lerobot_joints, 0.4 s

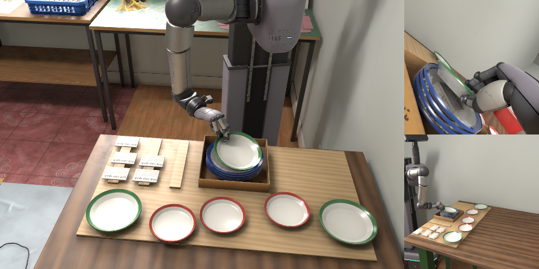R joints 117 38 -26 124 -75 88 -10, 374 -238 85, 56 34 -76, 65 38 65, 0, tips 12 33 104, 20 43 104, 6 43 105, -8 36 47. Torso joints 742. Base. Camera 1228 -450 796, -77 13 -62, 16 99 1
{"j1.pos": 117.2, "j2.pos": 38.4, "j3.pos": -25.5, "j4.pos": 123.7, "j5.pos": -74.8, "j6.pos": 87.9, "j7.pos": -10.0, "grip.pos": 0, "thumb_x.pos": 11.7, "thumb_y.pos": 32.5, "thumb_z.pos": 103.5, "index_x.pos": 20.0, "index_y.pos": 42.9, "index_z.pos": 104.0, "middle_x.pos": 6.0, "middle_y.pos": 43.1, "middle_z.pos": 105.0, "ring_x.pos": -8.3, "ring_y.pos": 36.4, "ring_z.pos": 46.7, "t1.pos": 742.0, "forward.pos": 0.0, "left.pos": 0.0, "turn_left.pos": 0.0}

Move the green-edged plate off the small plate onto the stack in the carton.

{"j1.pos": 124.0, "j2.pos": 25.7, "j3.pos": -29.0, "j4.pos": 129.4, "j5.pos": -66.2, "j6.pos": 72.7, "j7.pos": -3.8, "grip.pos": 0, "thumb_x.pos": 11.5, "thumb_y.pos": 31.2, "thumb_z.pos": 102.9, "index_x.pos": 19.4, "index_y.pos": 44.8, "index_z.pos": 104.1, "middle_x.pos": 6.2, "middle_y.pos": 44.9, "middle_z.pos": 104.9, "ring_x.pos": -8.3, "ring_y.pos": 36.1, "ring_z.pos": 46.6, "t1.pos": 741.9, "forward.pos": 0.0, "left.pos": 0.0, "turn_left.pos": 0.0}
